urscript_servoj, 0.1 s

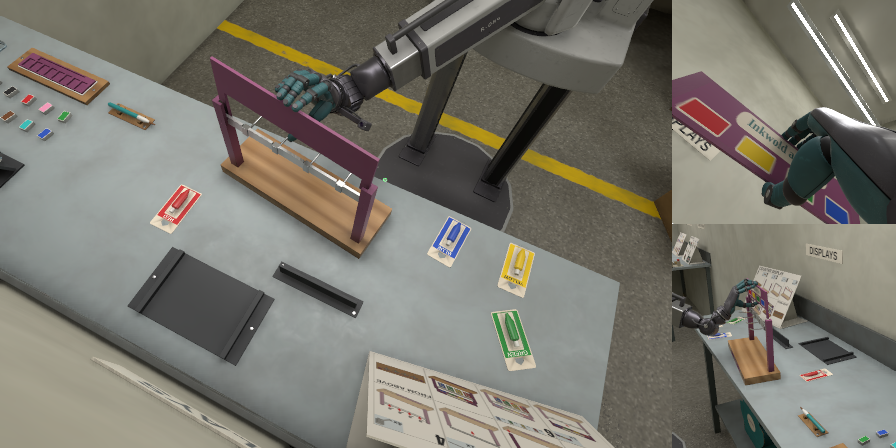R joints 35 68 49 -27 67 28, 651 -275 295, 100 -9 2, -2 6 100, 65, tips 14 7 122, 21 87 123, 4 87 123, -13 87 120, -28 82 106. Torso joints 699. Base. Camera 1039 -5 820, -42 -19 -89, -49 87 5
servoj([0.6060, 1.1860, 0.049, -0.4734, 1.1749, 0.4879])
rq_move(77)
set_thumb([0.014, 0.007, 0.122])
set_index([0.021, 0.087, 0.123])
set_middle([0.004, 0.087, 0.123])
set_ring([-0.013, 0.087, 0.120])
set_little([-0.028, 0.082, 0.106])
set_torso([0.699])
set_base([0.000, 0.000, 0.0000])

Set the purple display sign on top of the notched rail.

servoj([0.6056, 1.1781, 0.050, -0.4679, 1.1759, 0.4896])
rq_move(117)
set_thumb([0.015, 0.028, 0.119])
set_index([0.020, 0.074, 0.123])
set_middle([0.004, 0.082, 0.122])
set_ring([-0.013, 0.086, 0.120])
set_little([-0.028, 0.083, 0.107])
